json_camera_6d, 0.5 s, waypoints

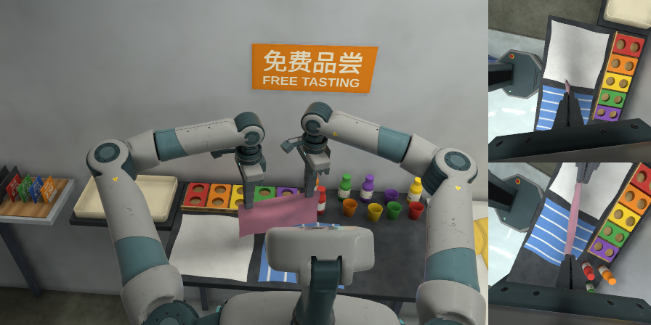R 190 88 1275, 1 77 63, -25 -61 75, 2. L 12 117 1242, 0 77 63, -24 -61 75, 2. Base. Camera 1076, -1 -77 -63
{"right": {"position": [0.190, 0.088, 1.275], "rotation": [-0.968, 0.165, -0.188, -0.250, -0.612, 0.750], "gripper": 0.002}, "left": {"position": [0.012, 0.117, 1.242], "rotation": [-0.970, 0.159, -0.186, -0.244, -0.615, 0.750], "gripper": 0.002}, "base": [0.000, 0.000, 0.000]}

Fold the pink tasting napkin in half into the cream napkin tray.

{"right": {"position": [0.186, 0.088, 1.276], "rotation": [-0.968, 0.171, -0.184, -0.251, -0.609, 0.752], "gripper": 0.002}, "left": {"position": [0.008, 0.118, 1.243], "rotation": [-0.969, 0.164, -0.183, -0.246, -0.611, 0.753], "gripper": 0.002}, "base": [0.040, 0.124, -0.003]}
